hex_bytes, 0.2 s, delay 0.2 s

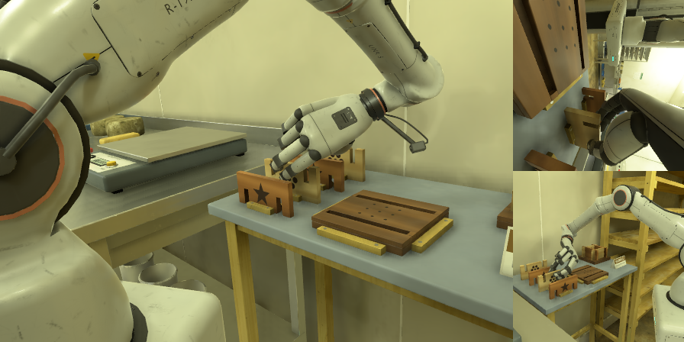R 57 224 781, -57 57 60, -73 0 -69, 28, tips 22 43 176, 34 92 178, 9 92 178, -14 57 94, -30 55 84. Base. Camera 294, -2 28 96, 100 9 0

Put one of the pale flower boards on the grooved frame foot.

810801815800800800DEF8028108018007F38008007D6804800800800800800800800800800
